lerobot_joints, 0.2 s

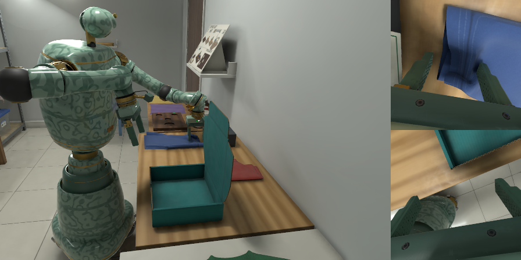R joints 125 71 -111 134 -122 92 -157, 427 -282 200, 25 5 -97, 21 -98 0, 110. L joints 65 20 -56 77 95 -123 18, 566 146 29, 0 1 -100, -93 -37 0, 66. Torso joints 258. Base. Camera 780 -1086 572, -16 91 -37, 98 19 4
{"right_j1.pos": 124.8, "right_j2.pos": 71.5, "right_j3.pos": -110.6, "right_j4.pos": 133.5, "right_j5.pos": -121.9, "right_j6.pos": 91.7, "right_j7.pos": -157.0, "right_grip.pos": 100, "left_j1.pos": 64.9, "left_j2.pos": 20.1, "left_j3.pos": -55.9, "left_j4.pos": 77.0, "left_j5.pos": 94.8, "left_j6.pos": -123.2, "left_j7.pos": 18.1, "left_grip.pos": 60, "t1.pos": 257.9, "forward.pos": 0.0, "left.pos": 0.0, "turn_left.pos": 0.0}

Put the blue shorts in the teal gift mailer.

{"right_j1.pos": 124.8, "right_j2.pos": 71.5, "right_j3.pos": -110.6, "right_j4.pos": 133.5, "right_j5.pos": -121.8, "right_j6.pos": 91.7, "right_j7.pos": -157.0, "right_grip.pos": 100, "left_j1.pos": 64.8, "left_j2.pos": 19.5, "left_j3.pos": -55.9, "left_j4.pos": 75.3, "left_j5.pos": 95.6, "left_j6.pos": -123.1, "left_j7.pos": 17.9, "left_grip.pos": 56, "t1.pos": 257.9, "forward.pos": 0.0, "left.pos": 0.0, "turn_left.pos": 0.0}
